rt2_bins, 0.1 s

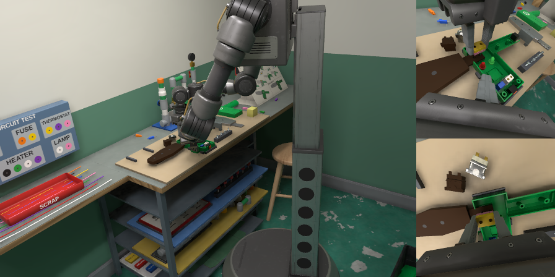R 472 -152 70, 0 0 -100, -39 -92 0, 35. L 409 -84 64, 28 -73 -62, -93 -36 0, 0. Base. Camera -134 1411 797, 27 -87 -41, -96 -26 -8

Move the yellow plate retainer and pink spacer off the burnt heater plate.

0 128 128 128 128 128 128 197 128 128 128 128 128 128 255 128 128 128
